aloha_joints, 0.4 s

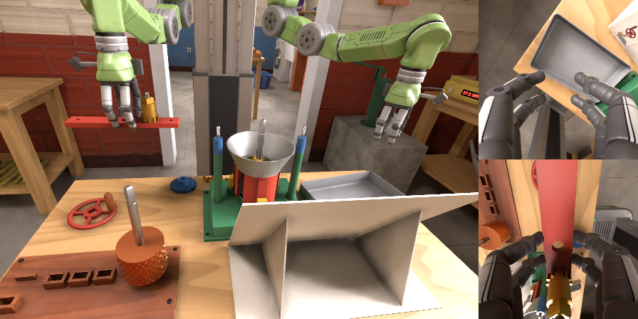R joints 11 -24 88 45 126 140 -66, 475 -273 268, 0 0 -100, -100 -1 0, 33, tips 19 -24 146, 18 25 146, -18 25 146, -18 -25 146. L joints 31 -6 69 39 134 129 -127, 472 432 221, 0 0 -100, 65 -76 0, 39, tips 18 29 147, 18 -26 147, -18 -26 146, -18 27 147. Torso joints 795. Base. Camera 1051 -90 490, -85 14 -50, 13 99 5
[0.541, -0.100, 1.208, 0.688, 2.330, 2.255, -2.219, 0.31, 0.018, 0.029, 0.147, 0.018, -0.026, 0.147, -0.018, -0.026, 0.146, -0.018, 0.027, 0.147, 0.192, -0.417, 1.528, 0.794, 2.201, 2.449, -1.143, 0.26, 0.019, -0.024, 0.146, 0.018, 0.025, 0.146, -0.018, 0.025, 0.146, -0.018, -0.025, 0.146, 0.795, 0.000, 0.000, 0.000]

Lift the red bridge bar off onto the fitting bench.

[0.542, -0.101, 1.208, 0.688, 2.330, 2.254, -2.219, 0.25, 0.018, 0.025, 0.147, 0.018, -0.025, 0.147, -0.018, -0.025, 0.147, -0.018, 0.025, 0.147, 0.329, -0.543, 1.358, 0.960, 2.358, 2.219, -1.131, 0.15, 0.019, 0.003, 0.133, 0.018, -0.015, 0.127, -0.018, -0.014, 0.127, -0.018, 0.014, 0.127, 0.795, 0.000, 0.000, 0.000]
